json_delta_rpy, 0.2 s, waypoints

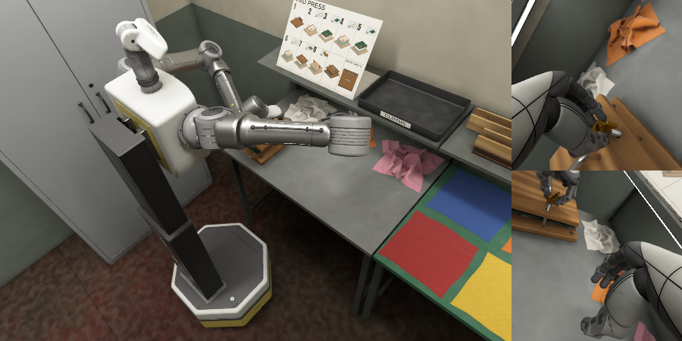R 540 -335 978, 0 0 -100, 59 81 0, 54, tips 13 15 134, 25 86 136, 6 86 135, -11 87 131. L 508 -33 934, 5 25 -97, -98 19 0, 16, tips 16 -35 134, 26 -66 135, 7 -67 136, -11 -46 60. Base. Camera -288 -924 2050, 38 53 -76, 70 -70 -14

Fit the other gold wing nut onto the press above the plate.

{"right": {"position": {"x": 0.1, "y": 0.0, "z": 0.0}, "rotation": {"roll": -0.1, "pitch": 0.0, "yaw": 0.0}, "thumb": {"thumb_x": -0.3, "thumb_y": 0.3, "thumb_z": 0.1}, "middle": {"middle_x": -0.1, "middle_y": -0.6, "middle_z": 0.3}, "ring": {"ring_x": 0.0, "ring_y": -0.1, "ring_z": -0.2}}, "left": {"position": {"x": -2.3, "y": 0.4, "z": -2.9}, "rotation": {"roll": -0.4, "pitch": -1.5, "yaw": 0.0}, "grip": 0.01, "thumb": {"thumb_x": -2.0, "thumb_y": -11.0, "thumb_z": -3.0}, "index": {"index_x": -1.0, "index_y": 3.3, "index_z": -1.0}, "middle": {"middle_x": -0.3, "middle_y": 6.9, "middle_z": -2.8}, "ring": {"ring_x": 0.0, "ring_y": 0.8, "ring_z": 0.6}}, "base": {"forward": -0.1, "left": 0.0, "turn_left": 0.0}}
